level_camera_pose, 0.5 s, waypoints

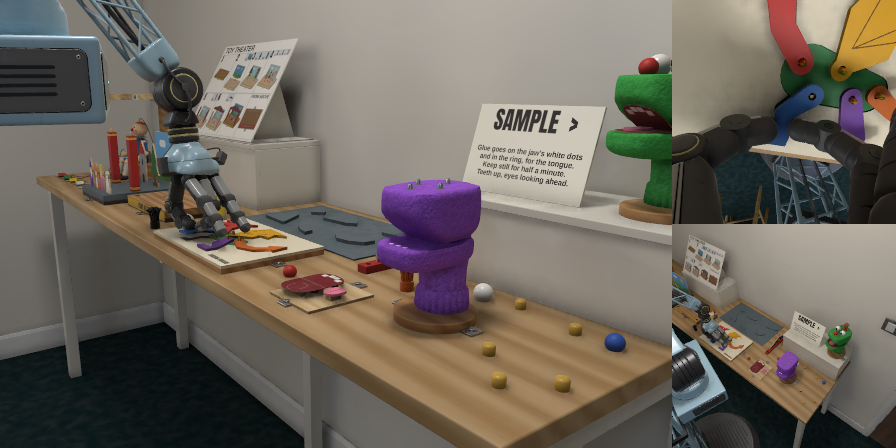R -284 284 1203, 9 99 -8, 76 -13 -64, 8, tips 0 -18 158, 30 114 166, 0 13 161, -30 116 164. Camera 313, 0 22 97, 100 1 0
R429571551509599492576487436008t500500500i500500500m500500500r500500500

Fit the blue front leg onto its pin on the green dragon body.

R429574551509599492576487437000t500501499i500505495m500498498
